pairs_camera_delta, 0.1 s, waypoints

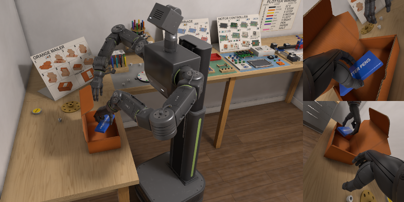R -304 -24 1452, -3 89 46, -19 44 -88, 60, tips 13 3 104, 18 75 105, 3 76 105, -10 76 102, -23 77 91. L -237 102 1263, -7 81 58, 96 22 -20, 47, tips 13 -7 105, 20 -67 105, 5 -66 105, -9 -36 47, -18 -35 43. Base. Camera 1769, 1 -82 -57

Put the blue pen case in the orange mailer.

R: position x=+0 y=+0 z=+0 rotation rx=-0.1 ry=-0.5 rz=-0.2 grip=-1 thumb thumb_x=+1 thumb_y=+0 thumb_z=+0 index index_x=+0 index_y=+0 index_z=+1 ring ring_x=+0 ring_y=+0 ring_z=+0 little little_x=-1 little_y=+0 little_z=+1 | L: position x=-25 y=-9 z=+15 rotation rx=+0.9 ry=-7.2 rz=-4.5 grip=-14 thumb thumb_x=+1 thumb_y=-15 thumb_z=-1 index index_x=-1 index_y=+6 index_z=+0 middle middle_x=+0 middle_y=+8 middle_z=-1 ring ring_x=+0 ring_y=+0 ring_z=+0 little little_x=+1 little_y=+1 little_z=+1 | base forward=+0 left=+0 turn_left=+0.0
